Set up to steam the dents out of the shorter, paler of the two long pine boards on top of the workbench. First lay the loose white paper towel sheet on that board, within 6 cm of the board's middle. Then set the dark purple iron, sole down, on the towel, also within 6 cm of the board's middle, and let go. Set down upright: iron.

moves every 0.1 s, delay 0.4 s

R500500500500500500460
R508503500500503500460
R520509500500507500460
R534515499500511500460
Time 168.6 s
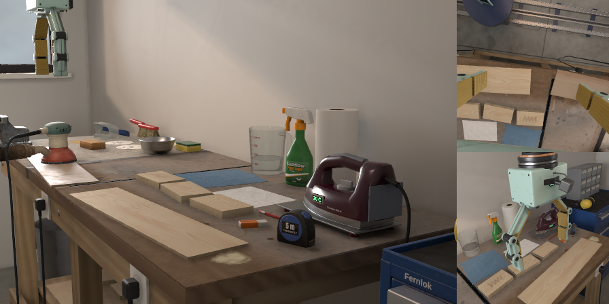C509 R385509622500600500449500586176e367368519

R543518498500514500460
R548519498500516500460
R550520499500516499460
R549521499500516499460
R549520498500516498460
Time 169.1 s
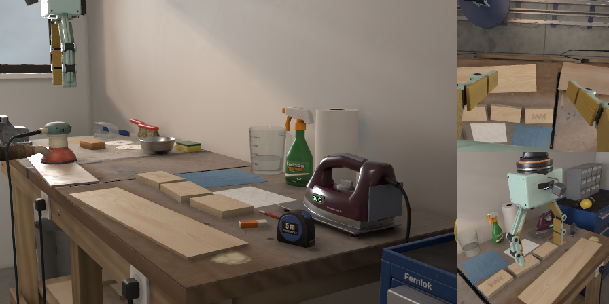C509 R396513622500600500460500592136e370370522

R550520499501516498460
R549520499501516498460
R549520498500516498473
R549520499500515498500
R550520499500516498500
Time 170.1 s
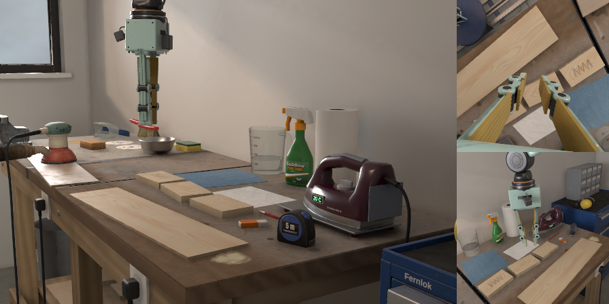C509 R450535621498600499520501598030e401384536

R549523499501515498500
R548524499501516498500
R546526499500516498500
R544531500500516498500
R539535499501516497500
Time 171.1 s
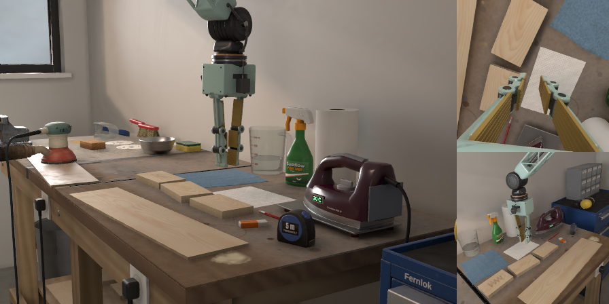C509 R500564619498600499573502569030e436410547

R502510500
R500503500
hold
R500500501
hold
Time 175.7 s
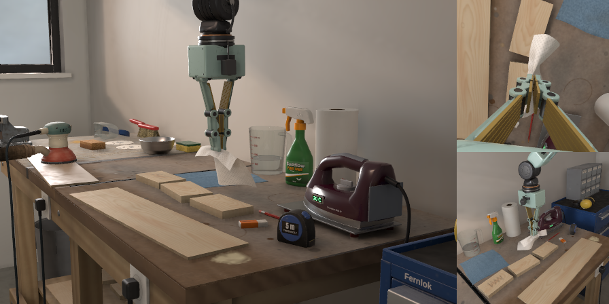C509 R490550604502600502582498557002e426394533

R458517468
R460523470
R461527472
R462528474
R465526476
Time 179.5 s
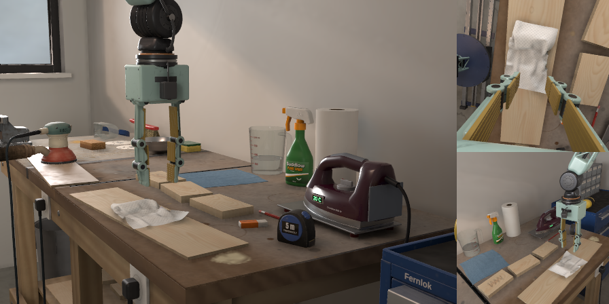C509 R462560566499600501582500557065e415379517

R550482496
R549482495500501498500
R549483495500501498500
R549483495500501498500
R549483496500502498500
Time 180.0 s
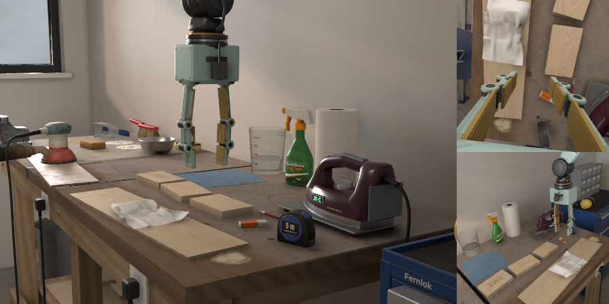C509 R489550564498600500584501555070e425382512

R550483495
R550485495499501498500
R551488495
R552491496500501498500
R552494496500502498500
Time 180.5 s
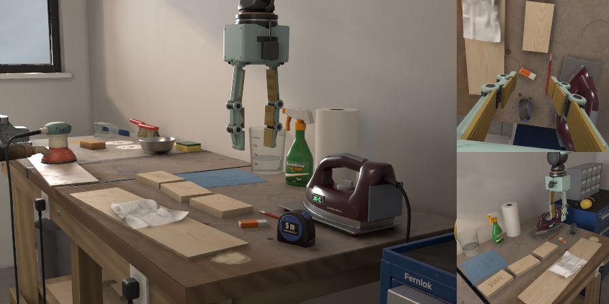C509 R516540562499600501585501553070e435386508

R552498496
R552501496500501498500
R548506496
R540511496500501498500
R528514498
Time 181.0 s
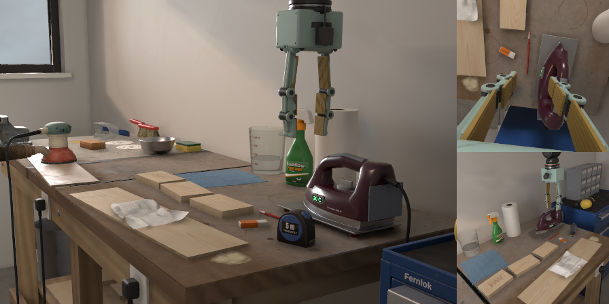C509 R544533560499600500586501551070e450396508

R517514499
R508509500
hold
hold
hold
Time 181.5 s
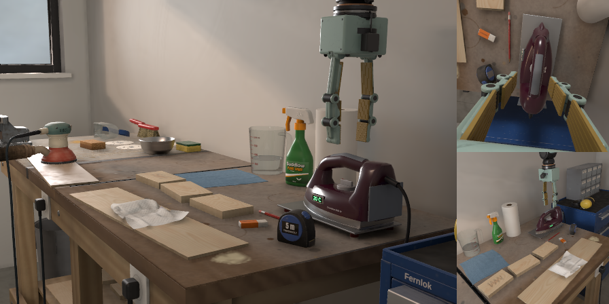C509 R565538558498600499587502550070e466411509

R500508500
R500515500500499500500
R500521500
R499523500500499500500
R500523500
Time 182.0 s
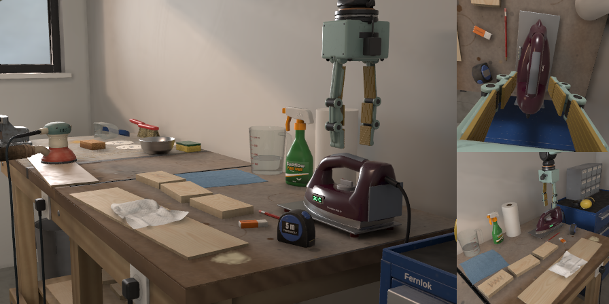C509 R566539558500600500587500550070e467413509

R501521500
R500515500
R500509500
R499504500
R500502500
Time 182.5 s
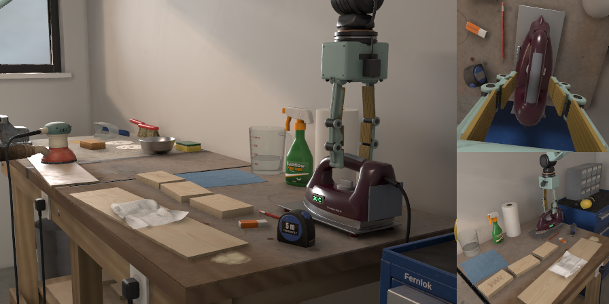C509 R566551558500600499586501551070e470416510

R500500500
R500500500501500500460
R500500500501500500460
R500499500500500500460
R500500500500500500460
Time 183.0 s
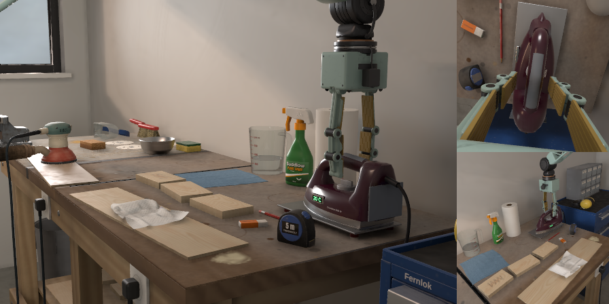C509 R566555558500600500586500551070e471418511

R500500500500500500460
R500500499500500500469
hold
hold
hold
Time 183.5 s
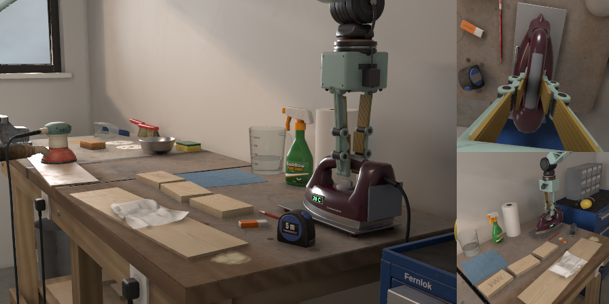C509 R566555558500600500586500551029e471418511

hold
R500492500
R500484500
R500470500
R497461499
R485454497
R472456495500499499500
R458468492
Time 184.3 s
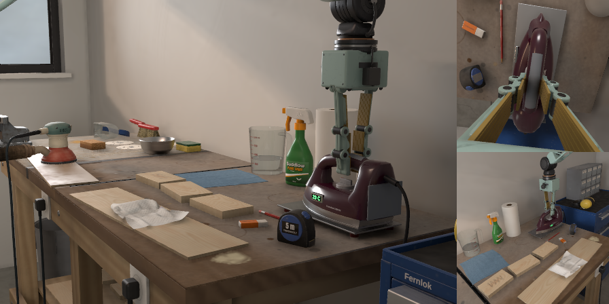C509 R566553558499600500586500551029e470417510

R450485491499499501500
R446494491498499502500
R446495491498498503500
R446496492
R446496493499499503500
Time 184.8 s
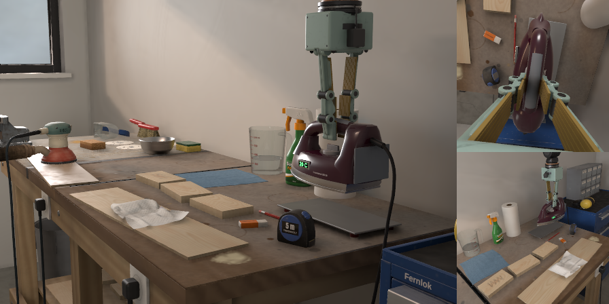C509 R555534555502600502586497552029e457401505

R445495497
R445495500498499502500
R446496504498498502500
R446496508499498503500
R447496511
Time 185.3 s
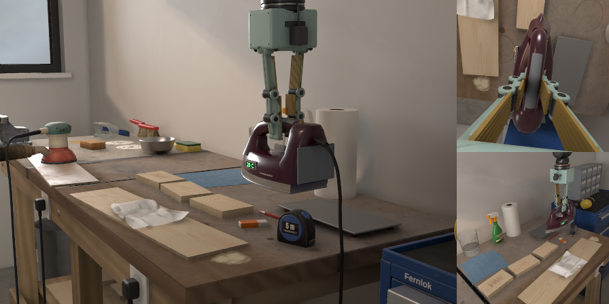C509 R525534551502600501584497554029e437384500

R448496514499499503500
R448496518499499502500
R449496520500499502500
R450496521500498502500
R451498522
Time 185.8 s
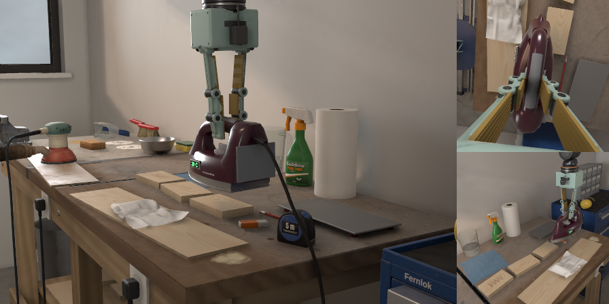C509 R495534553502600501583498556029e419374499

R453505522500499502500
R458514519
R471522513
R483526507
R494523503
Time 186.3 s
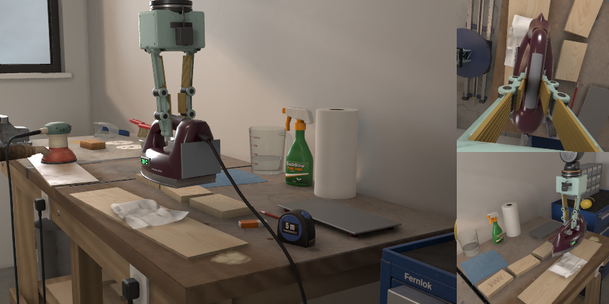C509 R467534563502600500582499558029e404369502

R498516501
R501506501
hold
R500497500
R500497500
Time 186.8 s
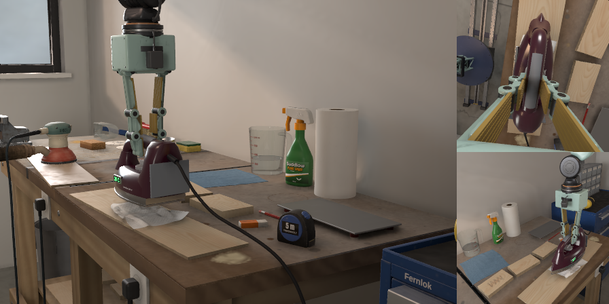C509 R453547569500600500581500558029e403372511

hold
hold
R500501500
R500505500
R500508500
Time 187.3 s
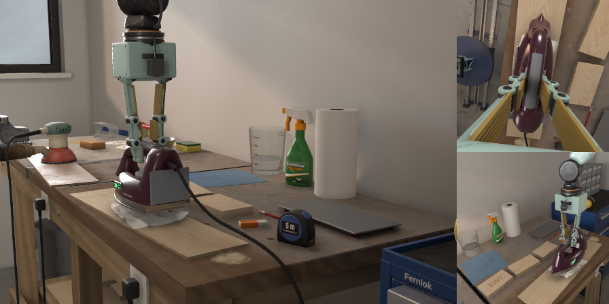C509 R453549570500600500581500558029e405373512

R500508499
R499508499
R499506500
R500503500
R500500500
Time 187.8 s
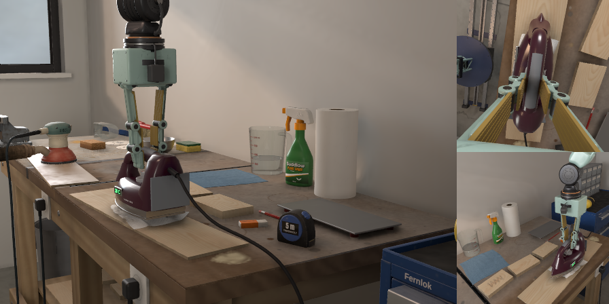C509 R453553570500600500581500558029e406375514

hold
hold
hold
hold
R500502500500500500527
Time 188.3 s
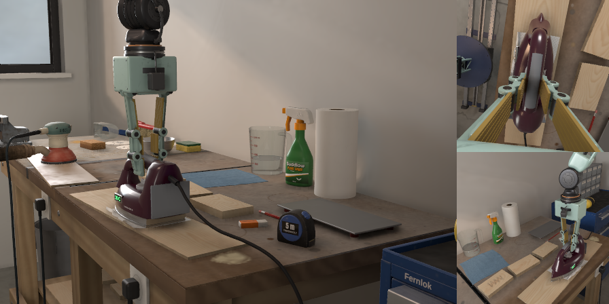C509 R453557570500600500581500558029e408377517

R500502500
hold
hold
hold
hold
R500495500500500500534
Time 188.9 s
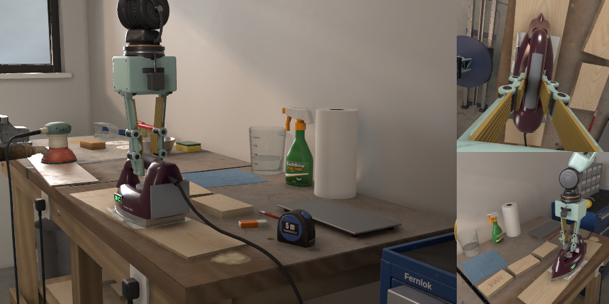C509 R453557570500600500581500558031e408377517

R500485500
R500473500
R500463500
R500456500
R500455500
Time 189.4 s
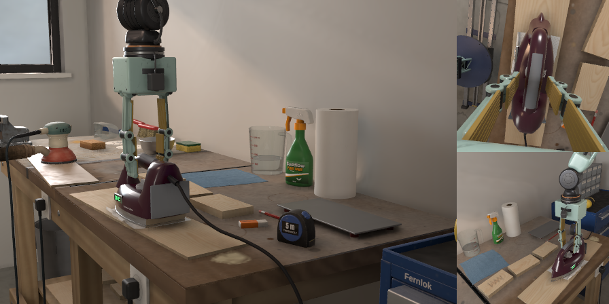C509 R453557570500600500581500558065e408376517

R500459500
R500467500
R500478500
R501490501
hold
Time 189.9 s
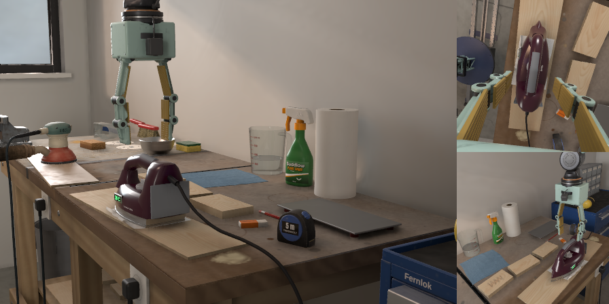C509 R453536569501600501581499558090e398369505

hold
hold
hold
hold
hold
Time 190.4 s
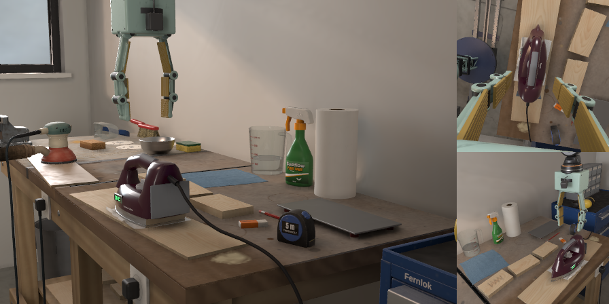C509 R453526570500600500581500558090e394366500

hold
hold
hold
hold
hold
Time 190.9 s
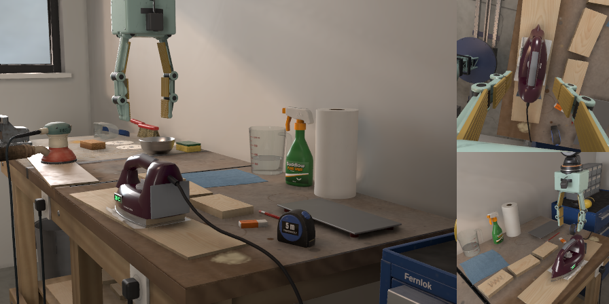C509 R453526570500600500581500558090e394366500

hold
hold
hold
hold
hold
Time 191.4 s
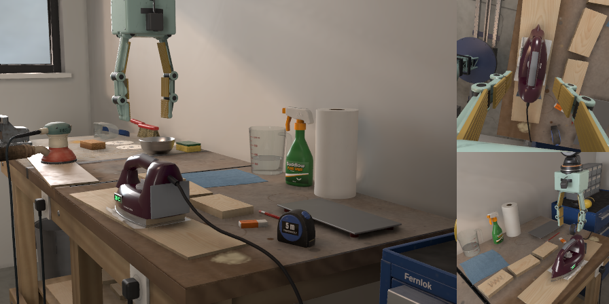C509 R453526570500600500581500558090e394366500

done
